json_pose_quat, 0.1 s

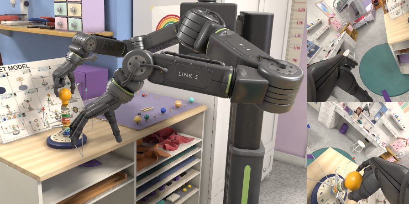R 549 7 195, 0 0 -100, 66 75 0, 35, tips 8 5 105, 17 68 105, 5 38 59, -8 35 52, -18 34 48. L 287 471 216, 0 0 -100, -99 -17 0, 81, tips 13 10 103, 18 -89 104, 3 -90 105, -11 -90 102, -24 -88 86. Base. Camera 57 1223 525, 13 -95 -27, -99 -14 2
{"right": {"position": [0.549, 0.007, 0.195], "rotation": [0.001, 0.355, 0.935, 0.002], "gripper": 0.035, "thumb": [0.008, 0.005, 0.105], "index": [0.017, 0.068, 0.105], "middle": [0.005, 0.038, 0.059], "ring": [-0.008, 0.035, 0.052], "little": [-0.018, 0.034, 0.048]}, "left": {"position": [0.287, 0.471, 0.216], "rotation": [0.002, -0.766, 0.643, 0.000], "gripper": 0.081, "thumb": [0.013, 0.010, 0.103], "index": [0.018, -0.089, 0.104], "middle": [0.003, -0.090, 0.105], "ring": [-0.011, -0.090, 0.102], "little": [-0.024, -0.088, 0.086]}, "base": [0.000, 0.000, 0.000]}

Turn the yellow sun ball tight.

{"right": {"gripper": 0.025, "thumb": [-0.009, 0.013, 0.104], "index": [0.032, 0.060, 0.105], "ring": [-0.008, 0.035, 0.051], "little": [-0.018, 0.034, 0.047]}, "left": {"rotation": [0.002, -0.765, 0.643, 0.000]}}
